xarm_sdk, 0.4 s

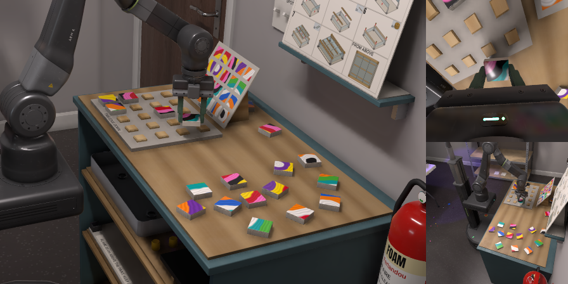R 506 -44 84, 0 0 -100, 92 -39 0, 49. Base. Camera -299 -1622 905, 44 78 -45, 89 -45 7
arm.set_servo_cartesian([505.7, -44.2, 84.4, 179.8, 0.0, 67.1])
arm.set_gripper_position(379)
base.move(0.0, 0.0, 0.0)

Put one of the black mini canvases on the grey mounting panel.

arm.set_servo_cartesian([479.5, 16.5, 82.7, 180.0, -0.1, 40.0])
arm.set_gripper_position(309)
